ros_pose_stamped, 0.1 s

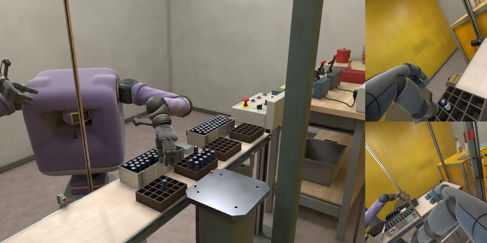R 423 -81 1191, -8 91 -42, 100 6 -7, 83, tips 17 -11 104, 26 92 107, 7 92 107. L 701 382 1033, 33 -2 -95, -89 -34 -30, 44, tips 17 -10 106, 26 -70 107, 7 -70 107. Camera 1666 330 1529, -93 11 -35, 12 99 -2
right_pose: {position: {x: 0.4233, y: -0.0808, z: 1.1913}, orientation: {x: -0.591, y: -0.599, z: -0.350, w: 0.411}}
right_gripper: {position: 0.0826}
right_thumb: {thumb_x: 0.0167, thumb_y: -0.0108, thumb_z: 0.1042}
right_index: {index_x: 0.0263, index_y: 0.0917, index_z: 0.1066}
right_middle: {middle_x: 0.0072, middle_y: 0.0917, middle_z: 0.1066}
left_pose: {position: {x: 0.7008, y: 0.3822, z: 1.0329}, orientation: {x: -0.807, y: 0.567, z: -0.140, w: 0.088}}
left_gripper: {position: 0.0441}
left_thumb: {thumb_x: 0.0170, thumb_y: -0.0104, thumb_z: 0.1055}
left_index: {index_x: 0.0263, index_y: -0.0700, index_z: 0.1066}
left_middle: {middle_x: 0.0072, middle_y: -0.0700, middle_z: 0.1066}

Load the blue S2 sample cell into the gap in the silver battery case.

right_pose: {position: {x: 0.4234, y: -0.0809, z: 1.1912}, orientation: {x: -0.591, y: -0.599, z: -0.351, w: 0.411}}
left_pose: {position: {x: 0.7163, y: 0.3744, z: 1.0198}, orientation: {x: -0.799, y: 0.594, z: -0.077, w: 0.053}}
left_gripper: {position: 0.0439}
left_thumb: {thumb_x: 0.0169, thumb_y: -0.0108, thumb_z: 0.1047}
left_index: {index_x: 0.0263, index_y: -0.0696, index_z: 0.1068}
left_middle: {middle_x: 0.0072, middle_y: -0.0706, middle_z: 0.1068}
